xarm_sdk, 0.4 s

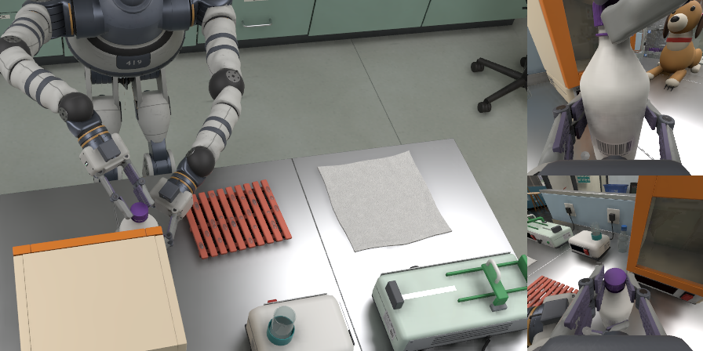R 720 -95 213, 81 39 -44, 44 -90 0, 34. L 732 -90 100, 68 -71 -20, -72 -69 1, 79. Camera 1680 -243 1512, -59 25 -77, 25 96 12
right.set_servo_cartesian([719.8, -95.4, 212.8, -179.5, -63.7, 25.5])
right.set_gripper_position(242)
left.set_servo_cartesian([731.8, -90.4, 99.5, 178.2, -78.5, -44.2])
left.set_gripper_position(562)

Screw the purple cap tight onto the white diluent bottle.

right.set_servo_cartesian([717.6, -90.0, 211.6, -179.6, -63.9, -1.9])
right.set_gripper_position(1)
left.set_servo_cartesian([731.7, -91.0, 99.2, 179.5, -77.8, -45.6])
left.set_gripper_position(492)
